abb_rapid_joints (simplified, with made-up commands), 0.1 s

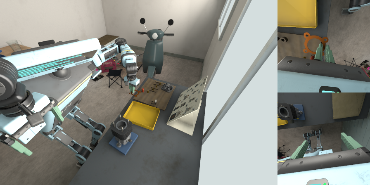R joints 28 131 47 115 -37 99 -130, 335 -272 1125, 0 0 -100, 0 -100 0, 110. L joints 145 73 -114 133 92 -83 -45, 388 317 824, 0 0 -100, -97 24 0, 10. Torso joints 298. Base. Camera 677 -371 1484, -24 70 -67, 95 33 0
T_ROB_R: MoveAbsJ [27.8,131.0,46.7,115.2,-36.9,98.6,-130.4], v10, fine, tool0;
T_ROB_R: g_MoveTo 110.0;
T_ROB_L: MoveAbsJ [145.5,72.7,-114.1,132.7,92.1,-83.1,-45.0], v10, fine, tool0;
T_ROB_L: g_MoveTo 9.5;
Set_torso [298.1];
Set_base [0.0,0.0,0.0];

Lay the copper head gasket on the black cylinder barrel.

T_ROB_L: MoveAbsJ [147.6,63.6,-111.1,131.5,97.9,-83.4,-37.8], v400, fine, tool0;
T_ROB_L: g_MoveTo 8.4;
Set_base [0.0,0.1,0.0];
